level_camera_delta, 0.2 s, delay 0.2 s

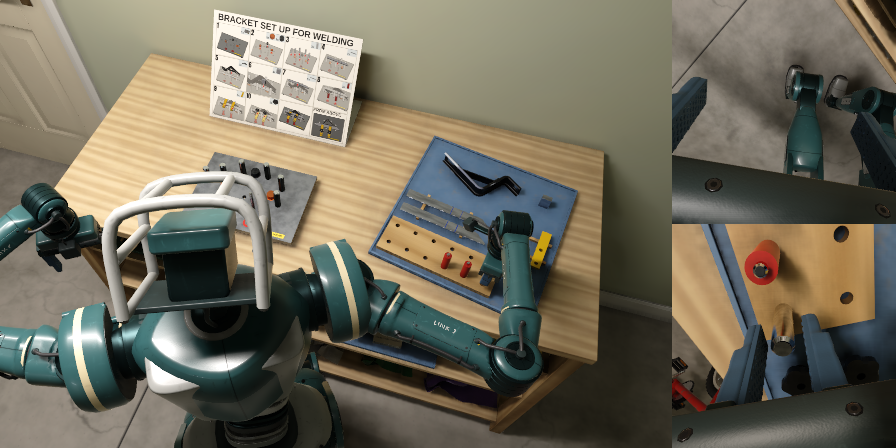R 368 1132 592, 0 100 0, 47 0 88, 28. L -531 1044 581, 0 100 0, 96 0 29, 110. Base. Camera 1200, 1 84 54, 100 -1 0

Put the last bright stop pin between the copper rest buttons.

R499500501500500500472 L500500500
